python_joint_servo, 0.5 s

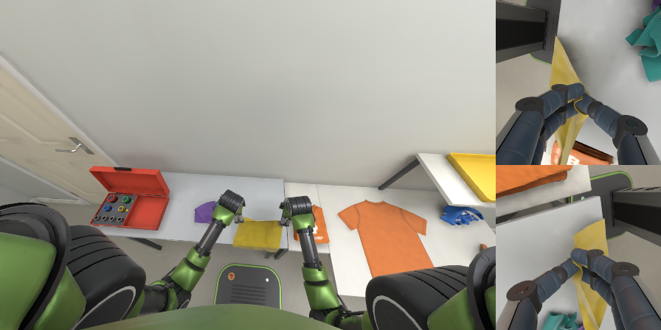R joints -12 -15 117 -4 -78 -158, 373 -143 130, -24 14 -96, -96 12 26, 0, tips 0 -7 145, 12 0 146, -12 2 147. L joints -26 -12 115 -10 -80 -143, 369 67 130, -24 -15 -96, 95 15 -26, 0, tips 0 5 145, 12 -2 146, -12 -3 147. Torso joints 754. Base. Camera 105 6 951, 59 5 -81, 8 -100 0
right.servo_j([-0.202, -0.255, 2.049, -0.064, -1.355, -2.763])
right.gripper.move(0.000)
right.move_thumb(0.000, -0.007, 0.145)
right.move_index(0.012, 0.000, 0.146)
right.move_middle(-0.012, 0.002, 0.147)
left.servo_j([-0.446, -0.201, 2.005, -0.174, -1.396, -2.492])
left.gripper.move(0.000)
left.move_thumb(0.000, 0.005, 0.145)
left.move_index(0.012, -0.002, 0.146)
left.move_middle(-0.012, -0.003, 0.147)
torso.move(0.754)
base.move(0.000, 0.000, 0.000)

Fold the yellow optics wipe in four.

right.servo_j([-0.181, -0.168, 1.890, -0.062, -1.248, -2.781])
right.move_thumb(0.000, 0.014, 0.134)
right.move_index(0.012, -0.016, 0.137)
right.move_middle(-0.012, -0.016, 0.138)
left.servo_j([-0.398, -0.123, 1.849, -0.177, -1.273, -2.522])
left.move_thumb(0.000, -0.017, 0.133)
left.move_index(0.012, 0.013, 0.138)
left.move_middle(-0.012, 0.017, 0.137)
